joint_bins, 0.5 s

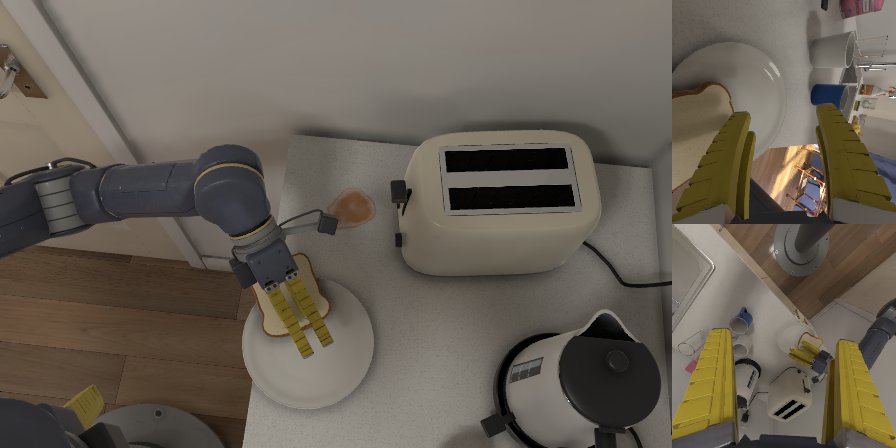R joints 117 34 -67 124 -98 135 -129, 339 -137 430, 0 0 -100, 0 100 0, 110. L joints 44 16 -37 102 -135 103 22, 558 -52 95, -5 -76 -65, -6 -64 76, 77. Camera 492 -231 988, 20 30 -93, 83 -56 -1

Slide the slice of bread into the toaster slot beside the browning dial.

128 128 128 128 128 128 128 255 84 153 190 149 150 109 128 70
